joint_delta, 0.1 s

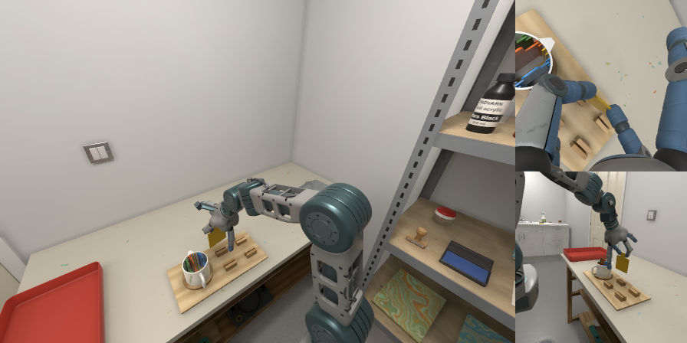R joints 81 -89 6 111 -1 28 89, 562 -88 181, 56 10 -82, 18 -98 0, 25, tips 0 -21 157, 104 0 153, 0 23 157, -102 0 154. Torso joints 525. Base. Camera 13 110 725, 71 -52 -48, -59 -81 0

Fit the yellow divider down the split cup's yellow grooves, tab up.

R501558491444361575418485t500507497i494500503m500488495r503500501 B500500500
